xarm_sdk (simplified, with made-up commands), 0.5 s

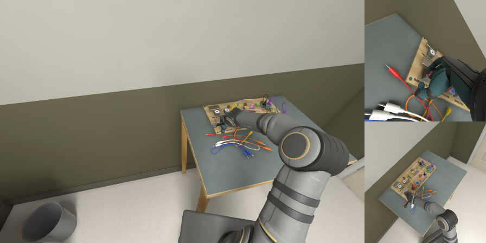R 591 37 48, 1 -2 -100, 100 8 1, 16, tips 14 19 90, 14 60 91, 6 37 62. Base. Camera 20 170 654, 69 10 -71, 15 -99 0
arm.set_servo_cartesian([590.7, 37.3, 48.1, 179.4, 1.2, 94.7])
arm.set_gripper_position(173)
arm.move_thumb(14.0, 19.1, 90.0)
arm.move_index(14.0, 59.6, 91.4)
arm.move_middle(5.6, 36.7, 62.0)
base.move(0.0, 0.0, 0.0)

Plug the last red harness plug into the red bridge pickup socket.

arm.set_servo_cartesian([583.7, 42.7, 33.3, 180.0, 0.1, 94.3])
arm.set_gripper_position(174)
arm.move_thumb(14.1, 19.0, 89.9)
arm.move_index(13.6, 60.0, 91.5)
arm.move_middle(5.6, 36.7, 62.1)
base.move(0.0, 0.1, 0.0)
